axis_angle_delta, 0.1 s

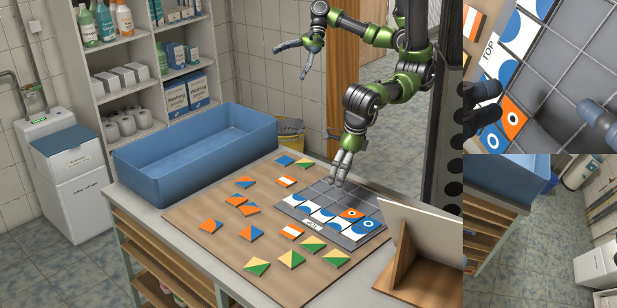R 445 -162 196, 73 46 -50, 68 -45 58, 126, tips 0 -75 146, 12 74 147, -12 74 147. L 279 486 73, 32 42 -85, -19 -85 -49, 62, tips 0 40 139, 12 -39 140, -12 -39 140. Base. Camera 306 1659 815, 19 -86 -48, -98 -16 -10

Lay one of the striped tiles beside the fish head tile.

right position: 0.0 0.0 0.0; thumb: 0.0 0.0 0.0; index: 0.0 0.0 0.0; middle: 0.0 0.0 0.0
left position: 1.9 -2.5 0.1; rotation: 0.31 0.34 -0.89 31.2; gripper: 6.2; thumb: 0.0 0.0 0.0; index: 0.0 0.0 0.1; middle: 0.0 0.0 0.1
base: 0.0 0.0 0.0
